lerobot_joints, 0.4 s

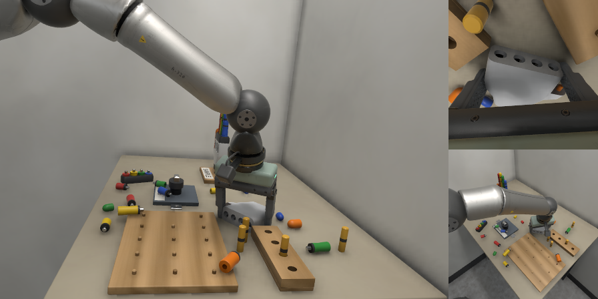R joints 12 63 7 59 10 53 -76, 740 -56 14, 13 23 -97, -87 49 0, 88. Torso joints 496. Base. Camera 577 -678 281, 17 96 -20, 98 -15 10
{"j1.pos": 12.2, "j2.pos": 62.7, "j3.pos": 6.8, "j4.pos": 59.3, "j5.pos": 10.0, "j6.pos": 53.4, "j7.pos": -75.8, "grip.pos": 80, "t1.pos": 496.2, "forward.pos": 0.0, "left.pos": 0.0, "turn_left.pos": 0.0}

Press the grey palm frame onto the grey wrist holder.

{"j1.pos": 12.1, "j2.pos": 61.3, "j3.pos": 6.6, "j4.pos": 59.9, "j5.pos": 10.2, "j6.pos": 54.0, "j7.pos": -74.6, "grip.pos": 71, "t1.pos": 496.3, "forward.pos": 0.0, "left.pos": -0.1, "turn_left.pos": 0.0}
